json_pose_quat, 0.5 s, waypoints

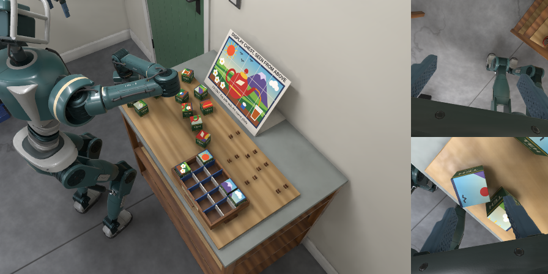R 339 -132 904, 0 -1 -100, 63 -77 1, 64. L 414 359 1104, 0 0 -100, 0 -100 0, 110. Base. Camera -314 -1030 2011, 48 35 -81, 59 -81 0
{"right": {"position": [0.339, -0.132, 0.904], "rotation": [0.004, 0.941, 0.337, 0.000], "gripper": 0.064}, "left": {"position": [0.414, 0.359, 1.104], "rotation": [0.001, 1.000, 0.000, 0.000], "gripper": 0.110}, "base": [0.000, 0.000, 0.000]}

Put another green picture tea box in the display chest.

{"right": {"rotation": [0.003, 0.941, 0.337, 0.000]}, "left": {"position": [0.414, 0.358, 1.104], "rotation": [0.000, 1.000, 0.000, 0.000]}, "base": [0.008, 0.020, 0.000]}
